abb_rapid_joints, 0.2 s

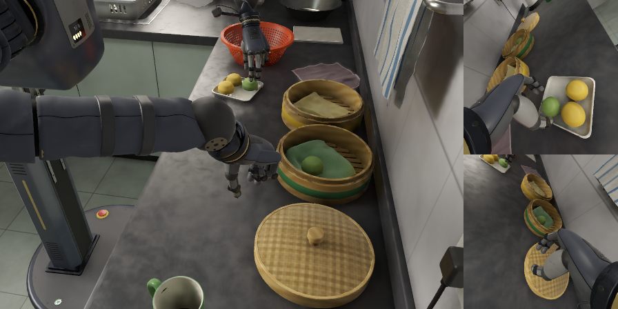R joints 105 67 -117 100 115 -43 -35, 527 -290 152, 0 0 -100, 58 82 0, 33, tips 15 23 124, 24 70 125, 7 71 125, -10 40 66, -21 39 60. L joints 85 72 -107 95 122 -45 -64, 486 330 62, 0 0 -100, -37 93 0, 62, tips 15 -8 124, 24 -85 126, 7 -85 125, -10 -40 66, -21 -39 59. Torso joints 691. Base. Camera 562 -817 648, -9 77 -63, 99 12 0
T_ROB_R: MoveAbsJ [105.4,67.2,-117.5,100.0,114.8,-43.4,-35.0], vmax, fine, tool0;
T_ROB_R: g_MoveTo 32.7;
T_ROB_R: Set_thumb [15.4,22.8,124.4];
T_ROB_R: Set_index [23.7,70.4,125.3];
T_ROB_R: Set_middle [6.6,70.6,125.0];
T_ROB_R: Set_ring [-9.6,40.2,65.6];
T_ROB_R: Set_little [-21.4,39.1,59.8];
T_ROB_L: MoveAbsJ [84.6,71.7,-107.1,95.1,121.6,-45.5,-64.1], vmax, fine, tool0;
T_ROB_L: g_MoveTo 62.3;
T_ROB_L: Set_thumb [15.1,-8.1,124.3];
T_ROB_L: Set_index [24.0,-85.5,125.6];
T_ROB_L: Set_middle [6.6,-85.3,125.2];
T_ROB_L: Set_ring [-10.0,-40.2,65.6];
T_ROB_L: Set_little [-21.4,-39.0,59.4];
Set_torso [691.2];
Set_base [0.0,0.0,0.0];

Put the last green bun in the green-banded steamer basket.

T_ROB_R: g_MoveTo 32.8;
T_ROB_R: Set_thumb [15.3,22.7,124.2];
T_ROB_R: Set_index [23.7,70.2,125.3];
T_ROB_R: Set_middle [6.9,70.8,124.9];
T_ROB_R: Set_little [-21.2,39.1,59.9];
T_ROB_L: MoveAbsJ [82.1,70.8,-106.9,93.7,122.6,-43.7,-66.0], vmax, fine, tool0;
T_ROB_L: g_MoveTo 62.2;
T_ROB_L: Set_thumb [15.3,-8.3,124.2];
T_ROB_L: Set_index [23.9,-85.7,125.6];
T_ROB_L: Set_middle [6.6,-85.5,125.2];
T_ROB_L: Set_ring [-9.9,-39.9,65.9];
T_ROB_L: Set_little [-21.1,-39.1,59.5];
Set_base [-0.1,0.0,0.0];
